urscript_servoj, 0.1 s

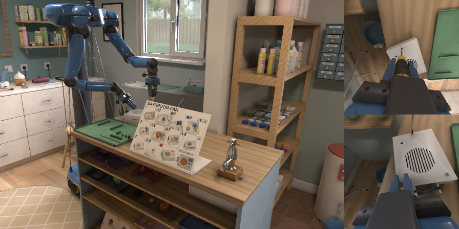R joints -40 -23 107 -41 -52 59, 405 -93 74, 76 -4 -65, -5 -100 0, 14. L joints -37 52 42 0 -94 0, 580 -164 206, 0 -1 -100, -60 -80 0, 33. Torso joints 833. Base. Camera 1185 -1917 639, -24 92 -30, 97 26 2
servoj([-0.6939, -0.4042, 1.8759, -0.7088, -0.9030, 1.0329]) # right
rq_move(216) # right
servoj([-0.6479, 0.9053, 0.7416, 0.0029, -1.6421, 0.0007]) # left
rq_move(166) # left
set_torso([0.833])
set_base([0.000, 0.000, 0.0000])

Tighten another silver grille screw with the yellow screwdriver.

servoj([-0.6881, -0.4022, 1.8685, -0.7029, -0.9001, 1.0277]) # right
servoj([-0.6515, 0.9097, 0.7327, -0.0003, -1.6375, 0.4665]) # left
rq_move(255) # left
set_base([0.000, 0.000, 0.0004])
